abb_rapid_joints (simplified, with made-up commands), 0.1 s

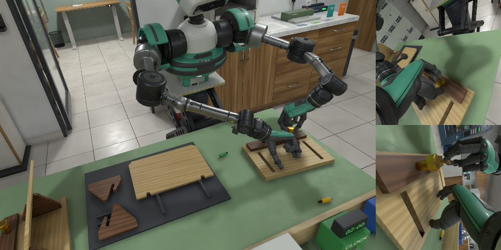R joints 93 24 -104 78 105 -21 -70, 619 56 35, 56 15 -81, -17 98 6, 67, tips 13 7 124, 23 89 125, 7 89 125, -10 41 65, -21 39 59. L joints 83 38 -74 71 112 -96 -99, 515 161 73, 0 0 -100, 67 74 0, 19, tips 14 -30 124, 24 -64 125, 6 -64 125, -10 -43 56, -22 -42 51. Torso joints 193. Base. Camera 1116 -506 665, -77 31 -55, 42 90 -8
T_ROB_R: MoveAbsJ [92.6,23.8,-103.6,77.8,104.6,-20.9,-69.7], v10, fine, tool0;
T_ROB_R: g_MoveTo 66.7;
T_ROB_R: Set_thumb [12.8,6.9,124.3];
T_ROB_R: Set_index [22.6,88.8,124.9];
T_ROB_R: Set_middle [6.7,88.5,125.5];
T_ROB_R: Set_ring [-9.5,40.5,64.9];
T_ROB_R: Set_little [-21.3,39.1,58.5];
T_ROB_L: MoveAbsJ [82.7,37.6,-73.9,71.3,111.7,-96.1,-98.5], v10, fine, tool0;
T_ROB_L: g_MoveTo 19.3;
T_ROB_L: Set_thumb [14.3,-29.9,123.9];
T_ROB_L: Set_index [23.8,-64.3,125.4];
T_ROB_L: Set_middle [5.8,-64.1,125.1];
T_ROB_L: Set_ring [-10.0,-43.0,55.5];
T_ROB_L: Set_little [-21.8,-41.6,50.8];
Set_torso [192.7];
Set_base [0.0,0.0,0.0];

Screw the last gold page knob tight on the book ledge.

T_ROB_R: MoveAbsJ [92.2,23.5,-103.7,77.1,104.8,-21.2,-70.1], v50, fine, tool0;
T_ROB_R: g_MoveTo 67.7;
T_ROB_R: Set_thumb [15.0,6.4,125.0];
T_ROB_R: Set_index [24.1,88.9,125.1];
T_ROB_R: Set_middle [6.6,88.4,125.5];
T_ROB_R: Set_ring [-9.5,40.5,65.0];
T_ROB_R: Set_little [-21.1,39.1,58.6];
T_ROB_L: MoveAbsJ [83.6,34.9,-74.5,68.1,110.7,-100.5,-104.9], v150, fine, tool0;
T_ROB_L: g_MoveTo 19.0;
T_ROB_L: Set_thumb [14.3,-28.9,123.9];
T_ROB_L: Set_index [23.8,-65.3,125.4];
T_ROB_L: Set_middle [5.8,-65.1,125.1];
T_ROB_L: Set_ring [-10.0,-41.9,55.6];
T_ROB_L: Set_little [-21.4,-41.6,50.8];
Set_base [0.1,0.0,0.0];
